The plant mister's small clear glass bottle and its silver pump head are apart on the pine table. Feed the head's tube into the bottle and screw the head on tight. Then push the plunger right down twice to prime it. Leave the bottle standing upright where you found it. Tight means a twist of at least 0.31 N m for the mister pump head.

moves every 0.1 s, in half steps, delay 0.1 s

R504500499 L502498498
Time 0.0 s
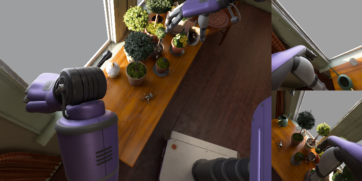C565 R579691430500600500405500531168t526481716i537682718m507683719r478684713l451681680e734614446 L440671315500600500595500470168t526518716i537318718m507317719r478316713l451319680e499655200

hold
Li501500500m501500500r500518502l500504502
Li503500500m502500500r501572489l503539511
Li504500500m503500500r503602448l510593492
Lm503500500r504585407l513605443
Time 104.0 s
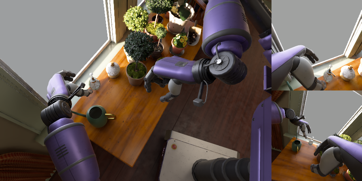C565 R534687335486598486428500569025t526546717i537621720m501574627r480570616l461568605e602610436 L434726364536582545579499438114t526488717i541348719m511348719r483430616l463431604e502668206

hold
hold
hold
hold
hold
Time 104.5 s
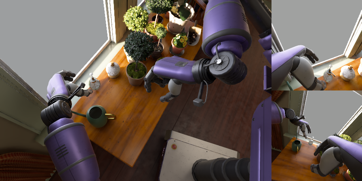C565 R534687335486598486428500569025t526546717i537621720m501574627r480570616l461568605e602610436 L434726364536582545579499438114t526488717i541348719m511348719r483430616l463431604e502668206

hold
hold
hold
hold
hold
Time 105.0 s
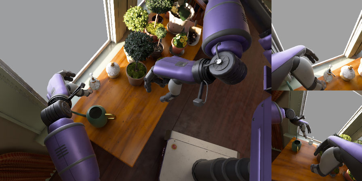C565 R534687335486598486428500569025t526546717i537621720m501574627r480570616l461568605e602610436 L434726364536582545579499438114t526488717i541348719m511348719r483430616l463431604e502668206

hold
hold
hold
hold
hold
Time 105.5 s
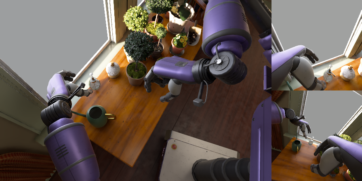C565 R534687335486598486428500569025t526546717i537621720m501574627r480570616l461568605e602610436 L434726364536582545579499438114t526488717i541348719m511348719r483430616l463431604e502668206

done
